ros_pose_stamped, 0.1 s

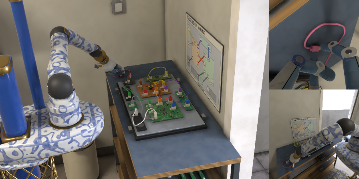R 396 584 21, 53 26 -81, 69 42 59, 34, tips 0 28 102, 20 12 147, -20 12 147. Base. Camera 120 -1457 1053, 15 86 -49, 98 -21 -6
pose: {position: {x: 0.3962, y: 0.5836, z: 0.0215}, orientation: {x: 0.471, y: 0.826, z: 0.257, w: 0.172}}
gripper: {position: 0.0336}
thumb: {thumb_x: 0.0000, thumb_y: 0.0282, thumb_z: 0.1024}
index: {index_x: 0.0197, index_y: 0.0117, index_z: 0.1468}
middle: {middle_x: -0.0201, middle_y: 0.0116, middle_z: 0.1467}
base: {forward: 0.0000, left: 0.0000, turn_left: 0.000}

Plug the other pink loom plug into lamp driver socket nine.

pose: {position: {x: 0.3964, y: 0.5832, z: 0.0150}, orientation: {x: 0.482, y: 0.823, z: 0.259, w: 0.151}}
gripper: {position: 0.0333}
thumb: {thumb_x: 0.0000, thumb_y: 0.0282, thumb_z: 0.1025}
index: {index_x: 0.0192, index_y: 0.0112, index_z: 0.1461}
middle: {middle_x: -0.0203, middle_y: 0.0118, middle_z: 0.1468}
